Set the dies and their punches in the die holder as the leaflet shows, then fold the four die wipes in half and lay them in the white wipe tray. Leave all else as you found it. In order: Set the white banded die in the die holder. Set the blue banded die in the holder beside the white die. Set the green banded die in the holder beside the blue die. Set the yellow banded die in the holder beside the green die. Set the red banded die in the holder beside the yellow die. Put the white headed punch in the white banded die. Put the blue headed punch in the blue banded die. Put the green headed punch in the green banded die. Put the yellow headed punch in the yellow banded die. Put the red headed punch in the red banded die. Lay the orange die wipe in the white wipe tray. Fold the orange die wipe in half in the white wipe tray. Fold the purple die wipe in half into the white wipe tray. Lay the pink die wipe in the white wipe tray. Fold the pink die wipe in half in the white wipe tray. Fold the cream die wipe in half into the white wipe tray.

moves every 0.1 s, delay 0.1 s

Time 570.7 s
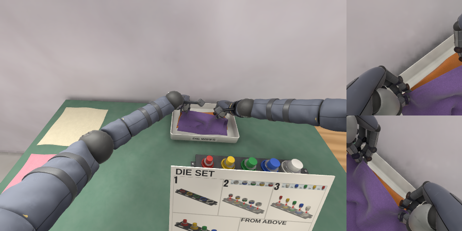C547 R558646382490599508484490598000t515545622i523555626m504552624r487549622l473550609e609557300 L519643389515599506478509403000t516451621i525443626m504445624r489453620l473448610e446594308 E500548

R500491494497500500500 L499489492497500500500
R500492493 L499489492497500501500
R500492493498500500500 L498489492498500501500
R500492493497500500500 L499489491498500500500
R500492493497500500500e503495498 L499490491497500500500
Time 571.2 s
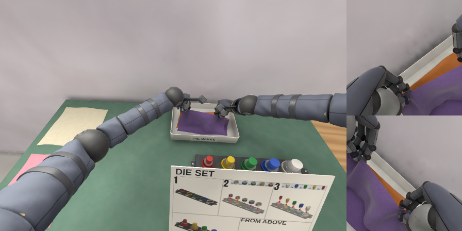C547 R558641378490599504484495599000t515545622i523555626m504552625r487549622l473550609e610552299 L518637385514599502478505402000t516451621i525443626m504445624r489453620l473448610e443593309 E500548

R499493492498499500500e506497495 L498492491497500500500
R500494492 L498493489
R500496491499500500500 L499495488499500500500
R500498490 L498498487
R500499490 L498500487
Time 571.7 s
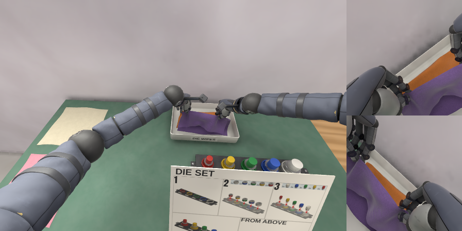C547 R558638373490599501484497599000t515545622i523555626m504552625r487549622l473550609e613551297 L518634378514599499479503402000t516451621i525443626m504445624r489453620l473448610e439594308 E500548

R500501491 L499502488
R500506495 L499506493
R501510499 L499511498e499501499
R501510503501500500500 L500512504501500500500
R500509506502500500500 L499511507
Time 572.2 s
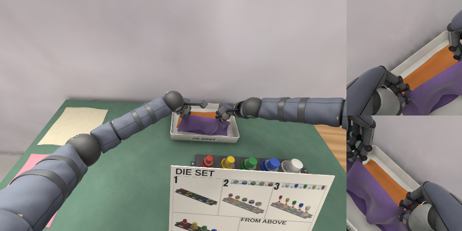C547 R558642371490599502484497599000t515545622i523555626m504552625r487549622l473550609e614554296 L518638376515599500479503402000t516451621i525443626m504445624r489453620l473448610e438596307 E500548

R500508507502500500500 L499511508502500500500
R501507508502500500500 L500509509503500500500
R501507508503500500500 L501509509
R501507508 L500510509502500500500
R501508508502500500500 L500510510503500500500
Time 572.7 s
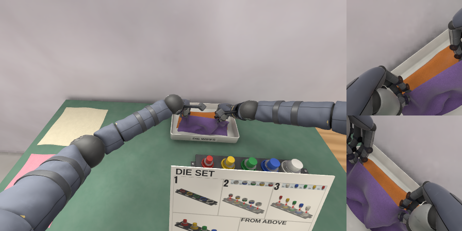C547 R558646376490599505484493598000t515545622i523555626m504552625r487549622l473550609e612558297 L518643381515599503479507403000t516451621i525443626m504445624r489453620l473448610e441597306 E500548

R501507509503500499500 L500510509503500500500
R501508508503500499500 L500510508503500500500
R501508508503500500500 L500510508503500500500
R501508507503500500500 L500510508503500500500
R501507507503500500500 L500509508
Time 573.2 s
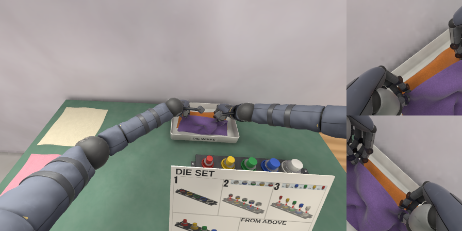C547 R559650380491599510484488598000t515545622i523555626m504552625r487549622l473550609e610563298 L519649386515599509478512403000t516451621i525443626m504445624r489453620l473448610e444598306 E500548

R501506506502500500500 L500507506502500500500
R501504505502500500500 L499505505
R500502503 L499504503
R500501502 L499502502501499500500
hold
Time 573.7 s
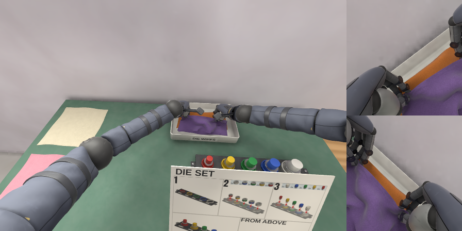C547 R559652382491599513484486598000t515545622i523555626m504552625r487549622l473550609e609565299 L519651388515598511479514403000t516451621i525443626m504445624r489453620l473448610e446598305 E500548

hold
R501500500
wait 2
L499500501
R501501501 L499500502
R501501503 L500501503
R501502504 L500501504500501500500
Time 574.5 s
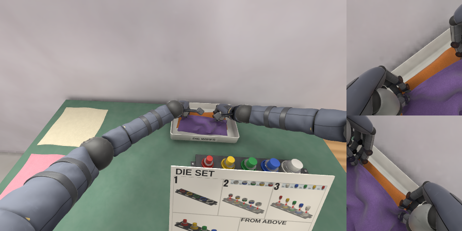C547 R559652383490599513484486598000t515545622i523555626m504552625r487549622l473550609e609566299 L519652389515598511479514403000t516451621i525443626m504445624r489453620l473448610e447598306 E500548

R501502505501500500500 L500501505
R501502506 L499502506
R501502506 L499502505
R500502504 L499502504
R500501503 L499501503
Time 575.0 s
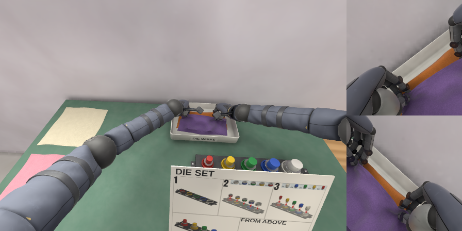C547 R559653386490599513484485598000t515545622i523555626m504552625r487549622l473550609e607567300 L519653391515598511478514403000t516451621i525443626m504445624r489453620l473448610e449597306 E500548

hold
L500500501
R501500500
hold
hold
hold
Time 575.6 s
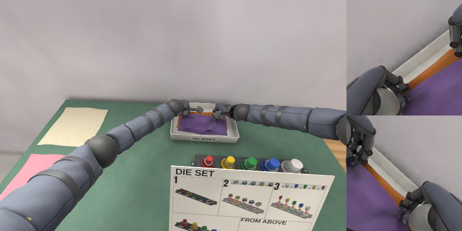C547 R559653386490599513484485598000t515545622i523555626m504552625r487549622l473550609e607567300 L519653391515598511478514403000t516451621i525443626m504445624r489453620l473448610e450596306 E500548

hold
R500500501t505530482 L499500501t504473484
Rt503522488i497484493m500493497r500502500l499502500 L499500502t502481490i495518492m500507497r499498500l500499500
R501500502t501505497i497495497m500501499r500507500l499507500 Lt500499499i496507497m500500499r499492501l500495500
R501500503t500491502i498503500m500506501r500510500l499509500 L500500503t499512503i497500499m500496501r499491501
R500500503t500490502l500506500 L500500504t499515503i497499499r500490502l501494500
R499500503t499485502i499506500m500509501r500508500l501506500 L500499503t499519503i497496499m500493501r500491501l500494500
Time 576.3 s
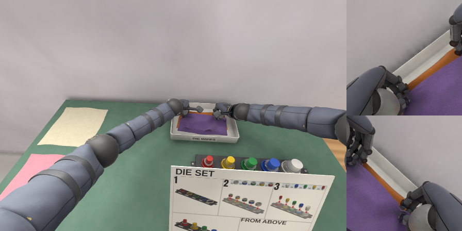C547 R559654387491599513484485598003t516539624i521558625m504557625r487558622l472558609e606566301 L519653393515598511478514403002t516460623i522443625m504442625r488444621l473443609e451596307 E500548

R499500503t499491501i499504500m500505500r500504500l501505500 L500499503t499510501i499496499m500496500r500494501l500494500
R499499503t500493500i500506500m500506500r500506500l500507500 L501500503t500506500i500494500m500494500r500493500l500493500
R500499503t500497500i500503500m500503500l500506500 L501500503l500494500
R500500503t500496500i500505500m500505500r500506500l500507500 L501500502t500503500i500495501m500495500r500494500l500494500e501496503
R500500503t500497500l500504500e495495505 L501499502t500503500i500496500l500495500e500494504
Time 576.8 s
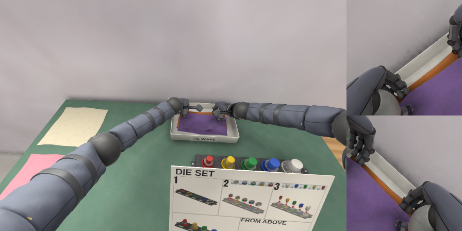C547 R559653389490599513484485598021t515529624i521565625m504565625r487565622l472567609e604566302 L519653394515598511478514403021t515471624i521435625m504435625r488435621l473433610e452594308 E500548

R500499503t500495500i500505500m500505500r500505500l500505500e495494505 L500499503t500505500i500495500m500495500r500495500l500495500e501494504
R500498504500500499500t500497500m500503500r500503500e496497503 L500499504m500497500r500497500e502494503
R501499504t500495500i500505500m500505500r500505500l500505500 L500499503t500506500i500495500m500495500r500495500l500495500e502494503
R501498504r500503500 L500498504t500504500e502493503
R501497504t500494500i500505500m500506500r500505500l500506500 L500498504t500506500i500495500m500495500r500495500l500495500e502493503
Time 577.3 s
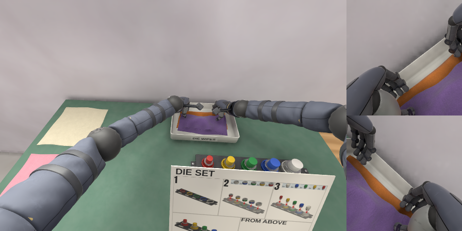C547 R560653391491599513484485598034t515523624i521571625m504571625r487572622l472574609e602564304 L519652396515598511478514403034t515478624i521428625m504428625r488428622l473426610e453590309 E500548

R501497504t500496500m500503500r500503500l500503500 L500497503t500503500e502494503
R500495504t500494500i500505500m500505500r500505500l500505500 L500494503t500505500i500495500m500495500r500495500l500495500e500493503
R500492503t500497500m500503500 L500492503e499491504
R501488502t500496500i500504500m500504500r500504500l500504500 L499489502t500504500i500496500m500496500r500496500l500496500e495491505
R502485501t501497500i500503500m500503500r500503500l500503500 L499485501t500504500i500497500m500497500r500497500l500497500e492492504
